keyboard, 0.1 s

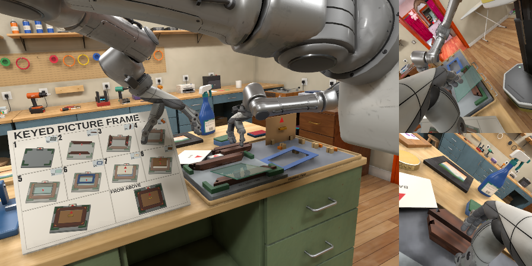R 136 349 1094, 0 100 0, -43 0 90, 44, tips 14 20 134, 25 81 135, 7 81 136, -11 44 71. L -87 198 696, 0 100 0, -90 0 -43, 104, tips 7 24 126, 25 -126 126, 7 -127 126, -12 -127 123. Base. Camera 1266, -2 26 96, 100 7 0

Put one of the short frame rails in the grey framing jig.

R> f2 L> x1
